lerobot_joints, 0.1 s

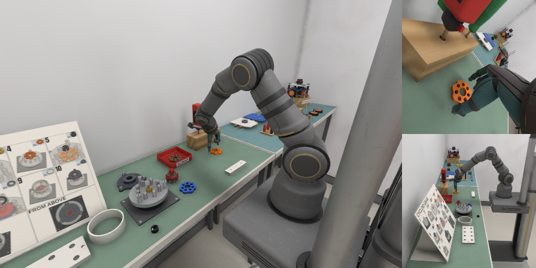R joints -22 31 -29 107 -34 41 101, 489 -117 36, 0 0 -100, 20 -98 0, 46, tips 13 -1 104, 13 79 106, 6 37 62. Torso joints 481. Base. Camera -71 489 453, 67 -63 -39, -69 -73 -1
{"j1.pos": -22.1, "j2.pos": 30.5, "j3.pos": -28.7, "j4.pos": 107.3, "j5.pos": -34.0, "j6.pos": 41.0, "j7.pos": 101.4, "grip.pos": 57, "thumb_x.pos": 12.9, "thumb_y.pos": -0.6, "thumb_z.pos": 104.4, "index_x.pos": 12.8, "index_y.pos": 78.5, "index_z.pos": 105.5, "middle_x.pos": 5.6, "middle_y.pos": 36.7, "middle_z.pos": 62.1, "t1.pos": 481.3, "forward.pos": 0.0, "left.pos": 0.0, "turn_left.pos": 0.0}

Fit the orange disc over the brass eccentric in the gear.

{"j1.pos": -21.3, "j2.pos": 30.8, "j3.pos": -29.4, "j4.pos": 108.1, "j5.pos": -34.5, "j6.pos": 39.5, "j7.pos": 101.4, "grip.pos": 57, "thumb_x.pos": 12.9, "thumb_y.pos": 0.0, "thumb_z.pos": 104.4, "index_x.pos": 12.9, "index_y.pos": 78.6, "index_z.pos": 105.5, "middle_x.pos": 5.6, "middle_y.pos": 36.7, "middle_z.pos": 61.4, "t1.pos": 481.3, "forward.pos": 0.1, "left.pos": 0.1, "turn_left.pos": 0.0}
